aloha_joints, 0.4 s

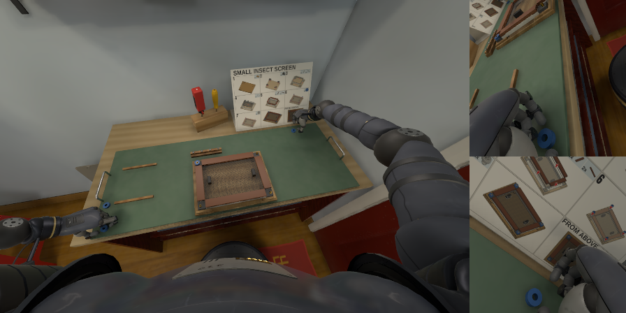R joints 73 33 -97 41 95 -31 -3, 733 -328 858, 0 0 -100, 98 18 0, 21, tips 16 21 106, 17 72 107, 6 43 74, -10 40 66, -21 40 59. L joints 89 109 -135 101 135 -39 -103, 237 477 825, 0 0 -100, -54 84 0, 21, tips 17 -22 106, 17 -71 107, 6 -44 74, -10 -40 66, -21 -39 60. Torso joints 756. Base. Head 0 55. Camera 122 0 1456, 57 0 -82, 0 -100 0
[1.554, 1.894, -2.365, 1.768, 2.360, -0.672, -1.806, 0.21, 0.017, -0.022, 0.106, 0.017, -0.071, 0.107, 0.006, -0.044, 0.074, -0.010, -0.040, 0.066, -0.021, -0.039, 0.060, 1.268, 0.569, -1.701, 0.715, 1.660, -0.541, -0.055, 0.22, 0.016, 0.021, 0.106, 0.017, 0.072, 0.107, 0.006, 0.043, 0.074, -0.010, 0.040, 0.066, -0.021, 0.040, 0.059, 0.756, 0.000, 0.000, 0.000, -0.002, 0.960]

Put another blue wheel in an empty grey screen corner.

[1.554, 1.894, -2.364, 1.768, 2.360, -0.672, -1.805, 0.11, 0.017, -0.028, 0.106, 0.017, -0.063, 0.107, 0.006, -0.044, 0.074, -0.010, -0.040, 0.066, -0.021, -0.039, 0.060, 1.268, 0.569, -1.700, 0.714, 1.660, -0.541, -0.056, 0.22, 0.016, 0.021, 0.106, 0.017, 0.072, 0.107, 0.006, 0.043, 0.073, -0.010, 0.041, 0.066, -0.021, 0.040, 0.059, 0.756, 0.000, 0.000, 0.000, -0.002, 0.960]
